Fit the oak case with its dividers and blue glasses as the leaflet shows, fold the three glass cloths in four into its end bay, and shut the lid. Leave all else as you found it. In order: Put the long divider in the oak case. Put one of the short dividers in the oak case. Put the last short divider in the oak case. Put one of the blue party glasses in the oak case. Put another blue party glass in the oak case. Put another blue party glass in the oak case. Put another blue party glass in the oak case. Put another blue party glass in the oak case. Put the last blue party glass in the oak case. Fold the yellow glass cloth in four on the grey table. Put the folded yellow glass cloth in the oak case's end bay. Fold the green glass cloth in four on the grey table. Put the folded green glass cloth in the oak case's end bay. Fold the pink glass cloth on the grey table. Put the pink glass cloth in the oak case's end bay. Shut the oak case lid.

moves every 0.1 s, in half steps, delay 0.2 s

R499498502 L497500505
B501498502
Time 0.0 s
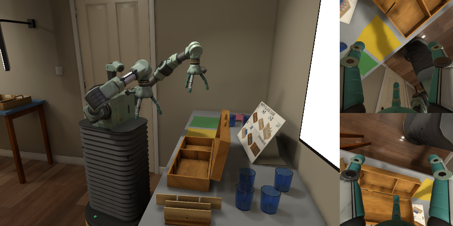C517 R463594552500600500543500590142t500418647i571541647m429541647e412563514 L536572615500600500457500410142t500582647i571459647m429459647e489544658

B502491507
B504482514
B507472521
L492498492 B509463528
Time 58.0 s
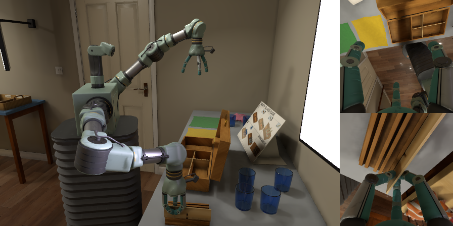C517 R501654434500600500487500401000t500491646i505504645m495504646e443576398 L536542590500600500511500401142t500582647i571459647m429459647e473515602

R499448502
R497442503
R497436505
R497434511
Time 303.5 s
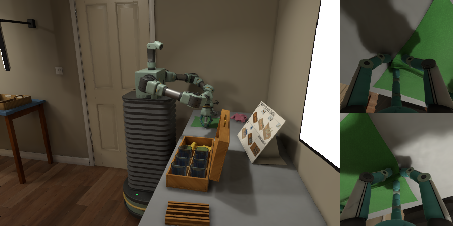C517 R569665696500600500405500470020t500482647i514508647m482511646e537598634 L583665758500600499574500432027t500521646i518490647m480488646e551587817

R497502503t500505500i495497500m504497500 L496506495t500496500i496502500m503502500
R499502502t500505500i495497500m504497500 Lt500496500i496502500
Rt500506500i494497499m504497500 Lt500496501i496502500m503502501
Rt500506499i494496499m505497500 Lt500496501i496502500
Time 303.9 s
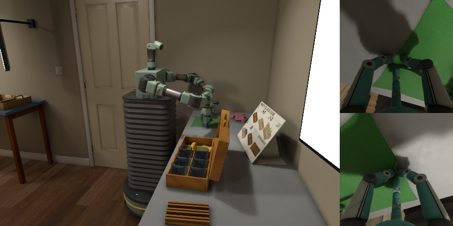C517 R569665696500600500405500470011t500487647i510506647m486508647e537598634 L583665757500600499574499432019t500517646i514492646m483490646e551587817

Rt500502499i494496499m505497500 Lt500496500i496503500m503502500
Rt500501499i495496499m506496499 Lt500495500i496503500m503503500
Rt500514493i484491489m514491491 Lt500495500i495503500m503503500
Rt500525486i472484477m526485480 Lm503502500
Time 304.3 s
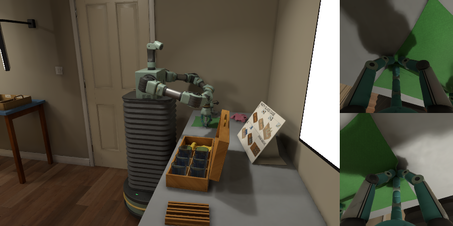C517 R569665697500600500405500470007t500488648i508505649m489507648e537597634 L583665757500600499574499432011t500513646i511494647m486491646e551587817

Rt500532479i464479465m533481469 Lt500495500i494503499m504502500
Ri465479466 Lt500494500i494503499m501500500
Rm529483473 Lt500494500i493503499
Lt500500499i493504498
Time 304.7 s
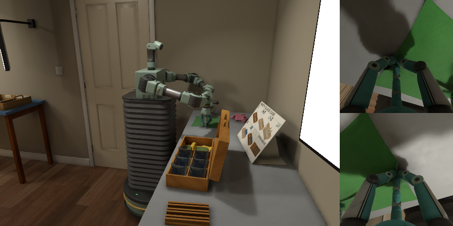C517 R569665697500600500405500470000t500491647i506506648m494504645e537597635 L583665757500600499574499432006t500508648i508495648m487493647e551587817

Ri469477468m528482474 Li492505498
Lt500491495i489506493m510506495
Lt500480489i478513482m523512485
Lt500471481i469518469m532518474
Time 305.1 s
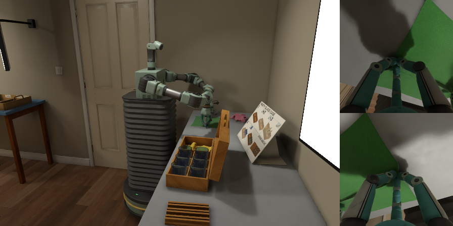C517 R569665697500600500405500470000t500492646i502507647m494505645e537598634 L583665757500600500574500433002t500507647i505498648m487493647e551587817

Lt500471479i467520467m532519472
Lt500472480m532519473
Lt500472480i468521468
R497502497 L496502499
R497498497 L496500499
R497492497 L495494497
R497486497 L495486497
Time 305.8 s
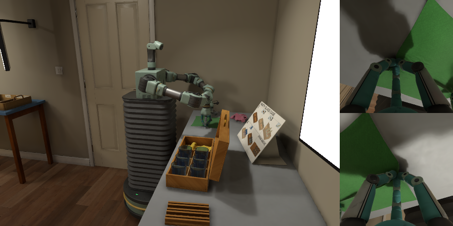C517 R569665697500600500405500470000t500492646i503507647m494505645e537598634 L583665757500600499574499432000t500504646i504495647m489493646e551587817

R498478499 L497478497
R498470499 L499470496
R500468500 L499466496
R500466500 L499466496
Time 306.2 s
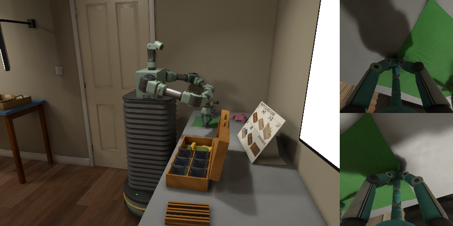C517 R569663697500600500405500470000t500492646i503507647m494505645e537597634 L583664757500600500574500432000t500504646i504495647m490493645e551586817

R502470499 L499468496
R500472500501502502500 L499472498
R500478500 L499478498502502499500
R498484501 L499484498
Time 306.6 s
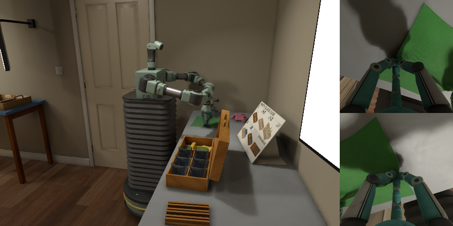C517 R570659697500600500405500470000t500492646i503507647m494505645e538593634 L583659756500600500574500432000t500504646i504495647m490493645e551584817

R498490501500500500500
R498494499 L498494499
hold
L498496499
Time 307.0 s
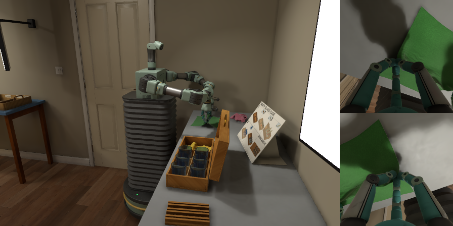C517 R570656697499600500404499471000t500492646i503507647m494505645e539592634 L584657756500600500573500432000t500504646i504495647m490493645e552582817

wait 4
R496498495
R496498493
hold
R496498495
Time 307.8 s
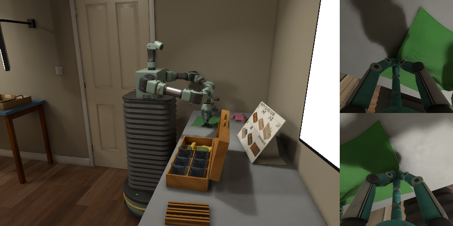C517 R570656696499600500404499471000t500492646i503507647m494505645e539591634 L584657756500600500573500432000t500504646i504495647m490493645e552582817

hold
hold
hold
R499494498 L498492499
R500488500 L498486499
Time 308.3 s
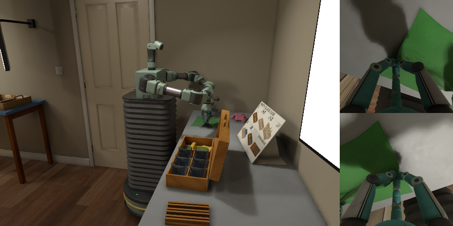C517 R569656696499600500404499471000t500492646i503507647m494505645e538592633 L584657756500600500573500432000t500504646i504495647m490493645e552582817

R500476500 L499476496
R499464502 L499466496
R499454502 L499454496
R501446502 L499444496500498500500
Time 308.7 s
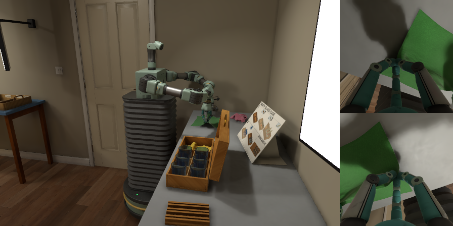C517 R570655696499600500404499471000t500492646i503507647m494505645e539591633 L584655756500600500573500432000t500504646i504495647m490493645e552582817

R502440501e504470501 L500440494
R504440499499498498500 L502438493
R506440492 L504440486
R508442485 L505440480
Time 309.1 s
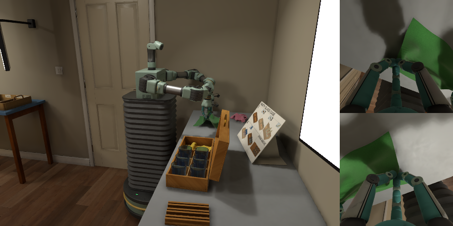C517 R570646696500600500404500471000t500492646i503507647m494505645e540585633 L584646755500600500574500432000t500504646i504495647m490493645e552577817

R509444474 L508442471
R512446468 L511442466
R514446463 L512444463500500500500
R514446463 L512446463
